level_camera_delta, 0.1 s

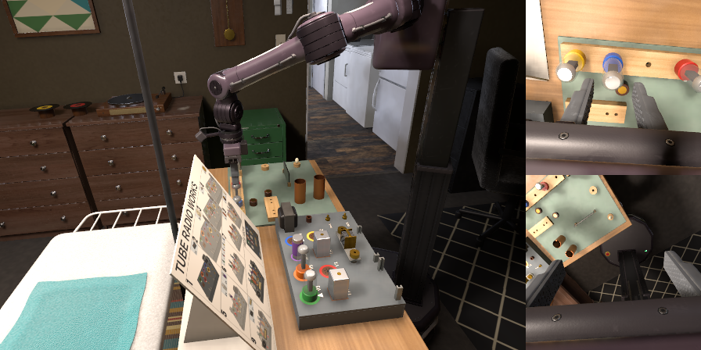R 71 20 1224, 0 100 0, 37 0 93, 110. L -107 467 891, 1 100 0, -11 0 99, 42. Base. Camera 595, -2 46 89, 100 5 0

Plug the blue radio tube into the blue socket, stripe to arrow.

R500500501 L500500499 B500500500
